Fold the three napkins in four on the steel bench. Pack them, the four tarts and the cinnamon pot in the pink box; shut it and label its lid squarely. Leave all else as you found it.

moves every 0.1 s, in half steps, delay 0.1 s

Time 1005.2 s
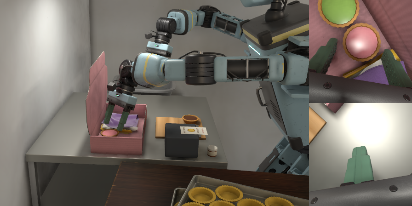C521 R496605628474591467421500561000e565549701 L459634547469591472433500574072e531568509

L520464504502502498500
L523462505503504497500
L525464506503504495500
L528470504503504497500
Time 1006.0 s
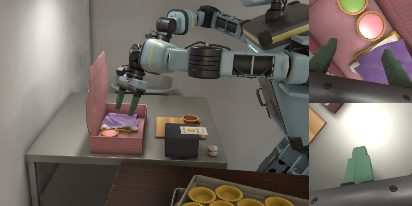C521 R496605628474591467421500561000e565550701 L470621548472594478438500578072e532559499

L551482481504514491500
L557484476504516491500
L561486473506516489496
L564488469506516489500e526492438
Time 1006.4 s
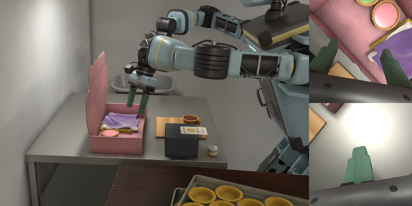C521 R496605628474591467421500561000e565550701 L483617543476596484447501585064e537557484

L565490465507518487500e530490437
L567490468507518487500
L567494468507518487496
L564496469505516489500
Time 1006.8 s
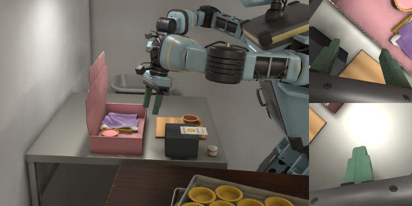C521 R496605628474591467421500561000e565550701 L497614536483598492459500591060e544556470

L564498471505516489500
L563502475505516489500
L563504475502516490500e531498464
L567508474500518490500
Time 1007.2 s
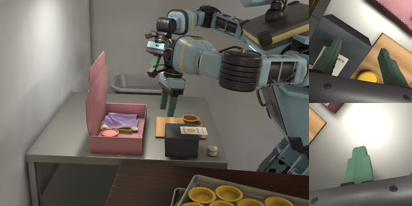C521 R496605628474591467421500561000e565550701 L509614530489599497469500595060e549557462

L569510474501518488497
L572514473501518488500
L572514473502518490500
L569516474502518490500
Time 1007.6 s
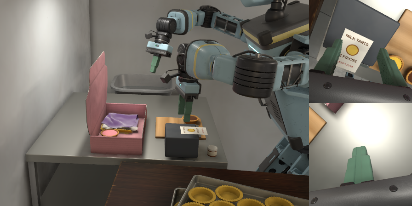C521 R496605628474591467421500561000e565549701 L524616525496600498482501598057e557558454

L567516476500518490500
L562516477500516490500
L558516478502514490500e537504473
L551514481502512492500
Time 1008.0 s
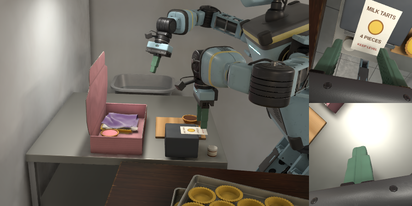C521 R496605628474591467421500561000e565549701 L540620518504600499497501600057e567561445

L544512485501510494497
L533510489499508494500
L524508491499506496500
hold
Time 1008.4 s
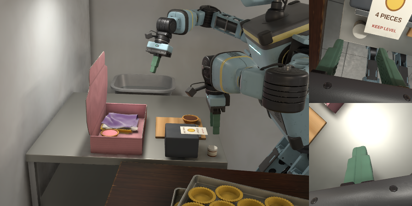C521 R497605628474591467421500561000e565549700 L548622515508600500504500600054e571562442

hold
L500500500
hold
L500502500
L500508502
L500516502
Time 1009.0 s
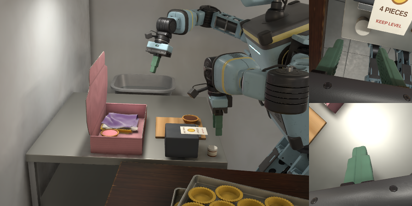C521 R496605628474591467421500561000e565549700 L550623515508600499505500600054e572562442

L498524500
L498530500500500500497
L498532502
L500532502
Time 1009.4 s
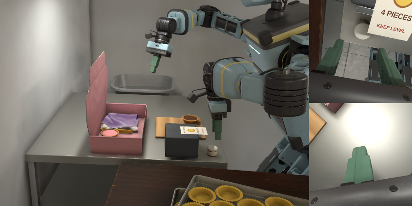C521 R496605628474591467421500561000e565549700 L549628515509600499505500600051e571564443

L500530502
L500528502500500500497
L498524500
L498520500500500500497
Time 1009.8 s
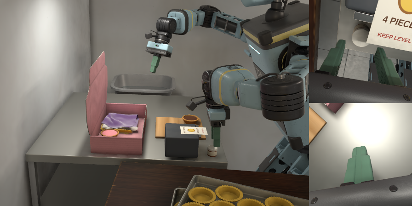C521 R496605628474591467421500561000e565549700 L549635515509600499505500600048e570568443

L498520500
L498520500
L500518500
L500516502500500500497
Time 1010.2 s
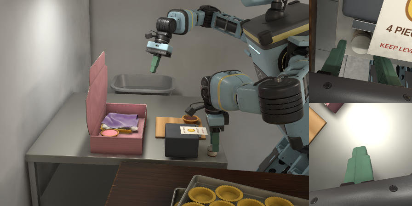C521 R496605628474591467421500561000e565549700 L549639515509600499505500600045e569569444

L498514502500500500496
L498512500e498500500
L498508500e498496500
L500506500
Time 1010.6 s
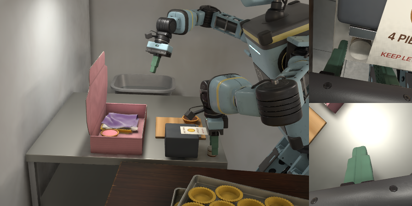C521 R496605628474591467421500561000e565549700 L549642515509600499505500600041e569570444

hold
hold
L500500500500500500497
L500500500500500500496
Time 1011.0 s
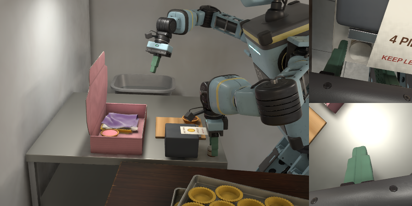C521 R496605628474591467421500561000e565549701 L549643515509600499505500600040e568570444

hold
L500500500500500500497
hold
L500500500500500500497
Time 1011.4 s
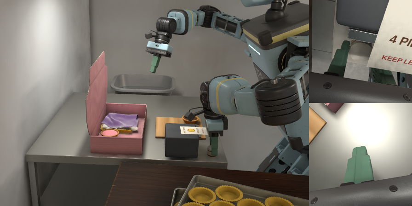C521 R496605628474591467421500561000e565549701 L549643515509600499505500600033e568570444

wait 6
L502496498
L505492497
L505486497
L506484499
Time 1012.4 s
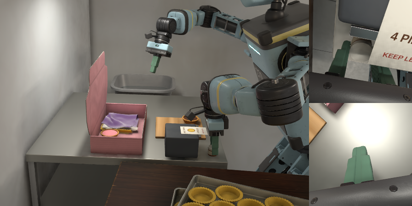C521 R496605628474591467421500561000e565549701 L549642515509600499505500600033e569570444

L506482499
L504480499
L502476498
L502474500
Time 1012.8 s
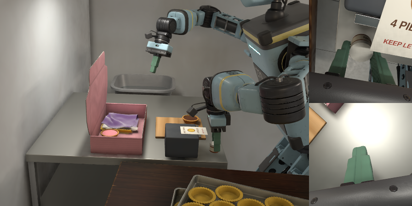C521 R496605628474591467421500561000e565549701 L550638515509600499505500600033e570568443

L502470500
L502466500
L500464500
L500464500
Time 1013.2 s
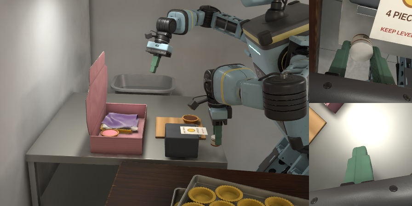C521 R496605628474591467421500561000e565549701 L551630515509600499505500600033e571565442

L500468500
L500470500
L496472501
L489472504
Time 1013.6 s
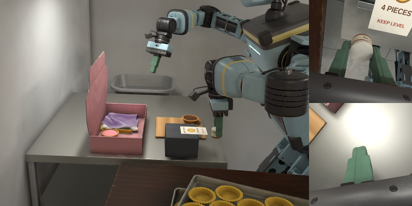C521 R496605628474591467421500561000e565549701 L550624515509600499505500600033e572563442

L480476506e488482508
L474478507
L470482508
L465488509
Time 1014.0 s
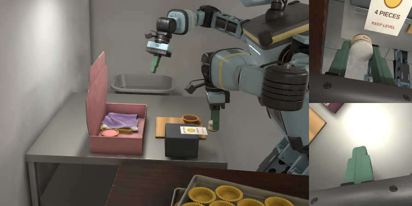C521 R496605628474591467421500561000e565549700 L547619516509600499505500600033e570560444

L461494510
L457498511
L448498513
L441498516
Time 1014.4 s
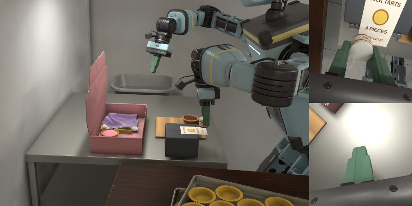C521 R496605628474591467421500561000e565549700 L537617518509600499505500600033e563559449

L437500517
L435500518e464494531
L433500518e466490532
L431498517
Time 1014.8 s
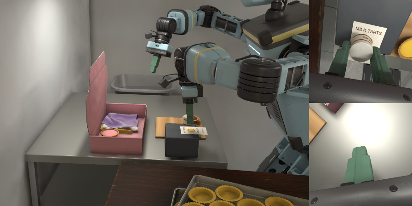C521 R496605628474591467421500561000e565549700 L525617522509600499505500600033e557559454

L431498517
L435500516
L435500516
L435502516
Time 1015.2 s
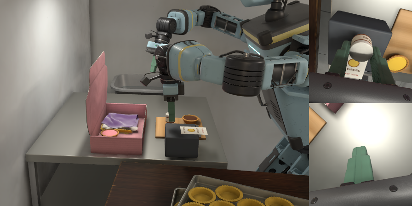C521 R496605628474591467421500561000e565549700 L510617526509600499505500600033e549559462

L433506518
L431506517e469502548
L431508517e470502551
L433510516e472504551
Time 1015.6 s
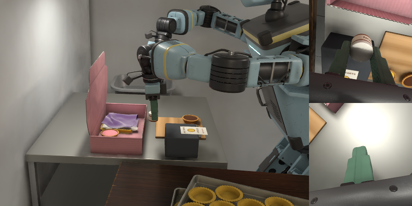C521 R496605628474591467421500561000e565549700 L496618530509600499505500600033e542560472

L437514515e477506550
L444512512502500502500e477506548
L453512510
L463514508
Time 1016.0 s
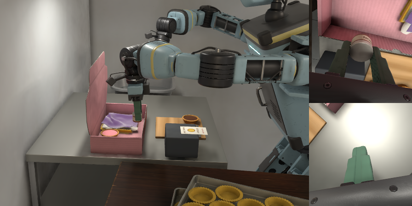C521 R496605628474591467421500561000e565549701 L482620533509600500505500600033e537561483

L472516506
L478518505
L481522504
L483524502
